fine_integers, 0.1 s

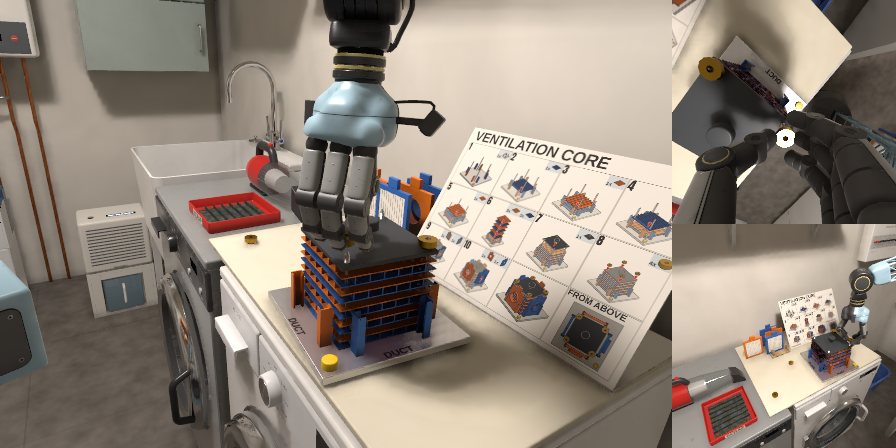R 496 -196 200, -8 -2 -100, -96 -27 8, 21, tips 0 -21 175, 30 12 176, 0 23 179, -30 12 176. Base. Camera 92 -519 402, 71 60 -36, 65 -76 3
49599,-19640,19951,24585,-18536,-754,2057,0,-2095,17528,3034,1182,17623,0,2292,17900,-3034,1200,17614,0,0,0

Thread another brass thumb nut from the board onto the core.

49924,-19849,19734,24687,-18605,-822,575,0,-1287,17263,3034,1252,17630,0,923,17424,-3034,1276,17622,15,-11,3
